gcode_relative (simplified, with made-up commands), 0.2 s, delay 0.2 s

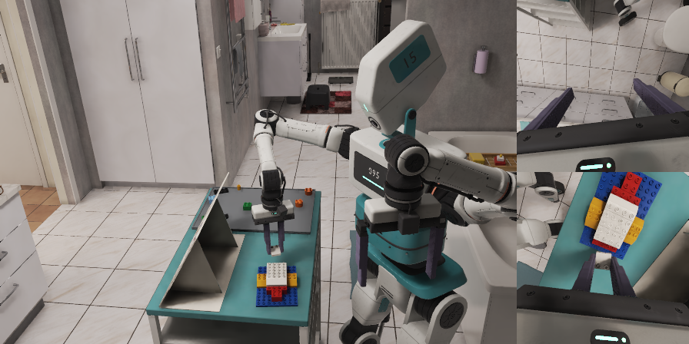R 389 -189 80, -1 -1 -100, 97 -24 -1, 30. L 420 421 399, 0 0 -100, -94 34 0, 128. Base. Camera 971 1015 1016, -37 -82 -44, -90 43 -6

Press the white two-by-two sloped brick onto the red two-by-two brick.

T1 G91 G1 X20.2 Y42.4 Z-1.2 A0.0 B0.4 C-4.5 S0.0
